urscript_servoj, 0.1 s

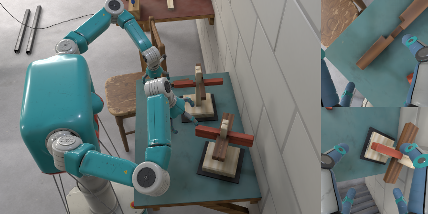R joints 81 57 -44 116 82 -100 124, 467 -182 309, 40 10 -91, 59 -78 18, 105, tips 0 -59 123, 59 0 124, 0 59 123, -59 0 123. L joints 89 64 -101 114 -99 73 65, 430 303 71, 7 21 -97, 100 -8 5, 112, tips 0 63 123, 96 0 108, 0 -63 123, -95 0 109. Torso joints 410. Base. Camera 303 -964 1252, 7 67 -74, 98 -19 -8
servoj([1.4214, 0.9912, -0.7758, 2.0236, 1.4289, -1.7471, 2.1596]) # right
rq_move(43) # right
set_thumb([0.000, -0.059, 0.123]) # right
set_index([0.059, 0.000, 0.124]) # right
set_middle([0.000, 0.059, 0.123]) # right
set_ring([-0.059, 0.000, 0.123]) # right
servoj([1.5548, 1.1247, -1.7613, 1.9871, -1.7302, 1.2734, 1.1292]) # left
rq_move(29) # left
set_thumb([0.000, 0.063, 0.123]) # left
set_index([0.096, 0.000, 0.108]) # left
set_middle([0.000, -0.063, 0.123]) # left
set_ring([-0.095, 0.000, 0.109]) # left
set_torso([0.410])
set_base([0.000, 0.000, 0.0000])

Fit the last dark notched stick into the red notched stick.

rq_move(42) # right
set_index([0.059, 0.000, 0.123]) # right
servoj([1.5488, 1.1223, -1.7631, 1.9852, -1.7378, 1.2673, 1.1310]) # left
rq_move(28) # left
set_ring([-0.097, 0.000, 0.108]) # left
set_base([0.000, 0.000, -0.0001])
